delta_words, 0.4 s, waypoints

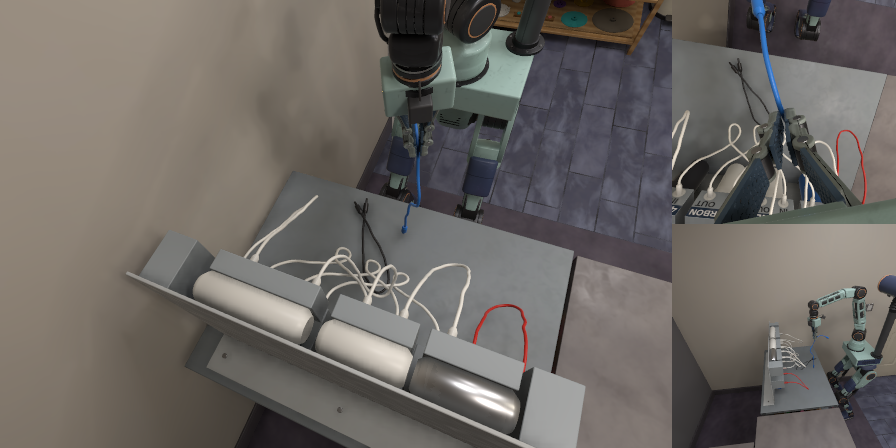R 64 559 446, 6 99 9, 100 -6 1, 5. Base. Camera 948, -12 87 47, 99 14 0

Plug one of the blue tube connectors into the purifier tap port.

R right 35 down 69 near 19 tipnear 7 ccw 22 tipright 7 open 1
